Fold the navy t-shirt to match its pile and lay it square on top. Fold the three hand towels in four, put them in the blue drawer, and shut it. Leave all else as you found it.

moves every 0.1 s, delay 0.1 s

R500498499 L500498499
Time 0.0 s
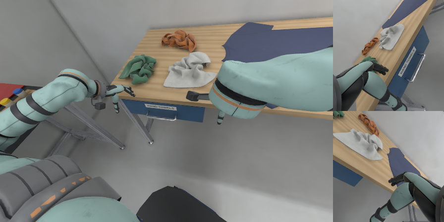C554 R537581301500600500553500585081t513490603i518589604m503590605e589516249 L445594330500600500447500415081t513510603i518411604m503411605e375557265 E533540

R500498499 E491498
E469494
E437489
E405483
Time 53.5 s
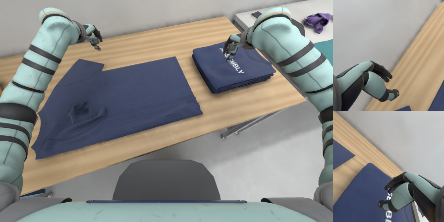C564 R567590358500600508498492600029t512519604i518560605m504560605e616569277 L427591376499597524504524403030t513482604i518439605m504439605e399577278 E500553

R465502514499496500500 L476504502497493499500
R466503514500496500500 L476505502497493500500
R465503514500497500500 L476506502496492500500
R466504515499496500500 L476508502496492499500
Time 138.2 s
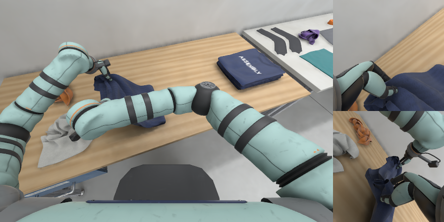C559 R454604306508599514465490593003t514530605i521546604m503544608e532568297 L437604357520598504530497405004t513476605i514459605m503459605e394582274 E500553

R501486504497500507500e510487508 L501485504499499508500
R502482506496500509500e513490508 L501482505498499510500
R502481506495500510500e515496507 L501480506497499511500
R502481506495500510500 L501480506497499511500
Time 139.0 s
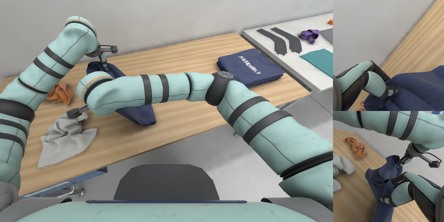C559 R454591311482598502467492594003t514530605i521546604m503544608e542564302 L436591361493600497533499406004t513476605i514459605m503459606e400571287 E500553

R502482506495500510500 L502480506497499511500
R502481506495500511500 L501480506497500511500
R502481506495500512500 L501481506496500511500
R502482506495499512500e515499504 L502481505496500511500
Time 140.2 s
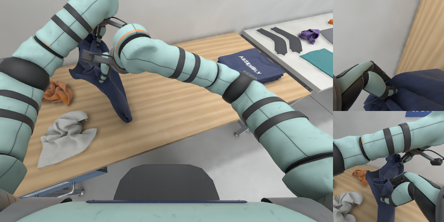C559 R453570319439577482468497595002t513530605i521546604m503544608e556566304 L435570370450585482534500406004t513476605i514459605m503459606e418553302 E500553

hold
R501499499
hold
hold
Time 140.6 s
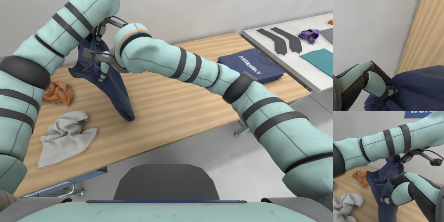C559 R453569319438577482468497595002t513530605i521546604m503544608e556567304 L435569370448584481534500406004t513476605i514459605m503459606e419553302 E500553

hold
hold
hold
hold
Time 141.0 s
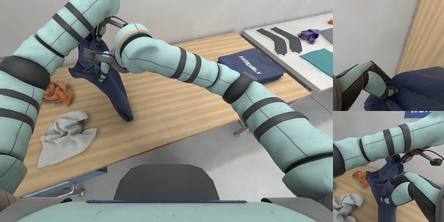C559 R453569319438577482468497595002t513530605i521546604m503544608e556567304 L435569370448584481534500406004t513476605i514459605m503459606e419553302 E500553

R501495498 L502495497
R501489498e501489498 L502488497e503491499
R501481497e501480495 L501479497501500500500e505482497
R501474497e501474494 L501472496e506477496
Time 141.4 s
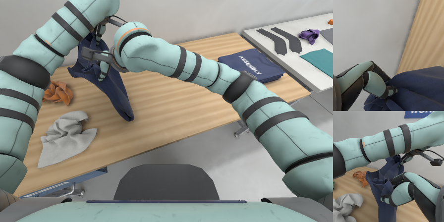C559 R453568320438577482468497595002t513530605i521546604m503544608e556566304 L435568370448584481534500406004t513476605i514459605m503459606e419552302 E500553

R501472497e501473495 L502471496e508478497
R502475499e501475495 L501475497e509481498
R502478500e502478495 L502479499e509483497
R501480500e501479495 L501480500e510485498
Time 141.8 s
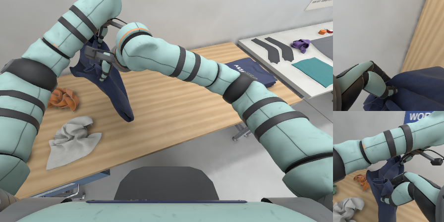C557 R453568324438577482468497595002t513530605i521546604m503544608e556565307 L435567374449584482534501406004t513476605i514459605m503459606e421553305 E500553

R501482500e501480495 L501483499e511489498
R501488499e502485495 L501489498e511495497
R501495499 L502496498500500500500t501481494i502512495m501506497e511504499
Le507505501
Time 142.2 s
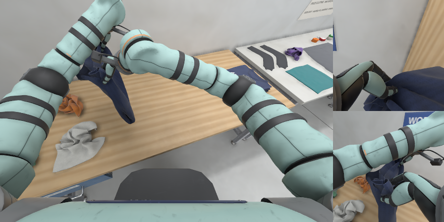C556 R453571327438577482468497595002t513530605i521546604m503544608e557566308 L435571378449584482534500406004t513476605i514459605m503459606e425559306 E500553

R501499499499500500500 L501499499
Lt501482495
R501497499
hold
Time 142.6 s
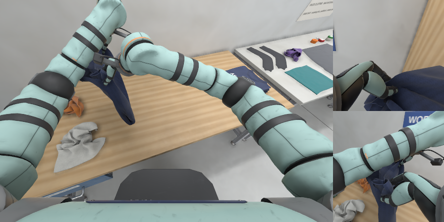C556 R453572328438577481468498595002t513530605i521546604m503544608e557566308 L435572378449584482534500406004t514476605i516460605m504459606e427561307 E500553

hold
hold
hold
hold
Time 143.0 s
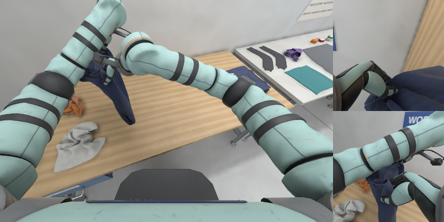C556 R453572328438577481468498595002t513530605i521546604m503544608e557566308 L435572378449584482534500406004t514476605i516459605m504459606e427561307 E500553

hold
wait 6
B501498500
B503493500
B505486500
